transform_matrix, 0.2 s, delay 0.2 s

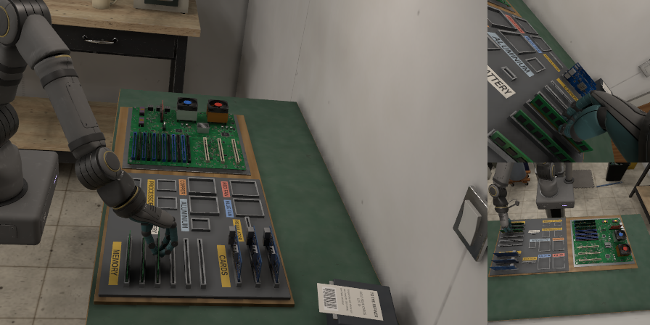R 425 -225 53, 7 -4 -100, 100 -4 7, 0, tips 12 32 104, 20 45 105, 5 45 105. Base. Camera 381 -1149 798, 17 85 -49, 98 -12 13
matrix: 0.040 0.997 0.066 0.425 0.999 -0.038 -0.035 -0.225 -0.032 0.067 -0.997 0.053; gripper: 0.000; thumb: 0.012 0.032 0.104; index: 0.020 0.045 0.105; middle: 0.005 0.045 0.105
base: 0.000 0.000 0.000

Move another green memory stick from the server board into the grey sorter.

matrix: 0.041 0.997 0.066 0.425 0.999 -0.039 -0.034 -0.225 -0.032 0.067 -0.997 0.048; thumb: 0.012 0.037 0.103; index: 0.020 0.042 0.105; middle: 0.005 0.043 0.104
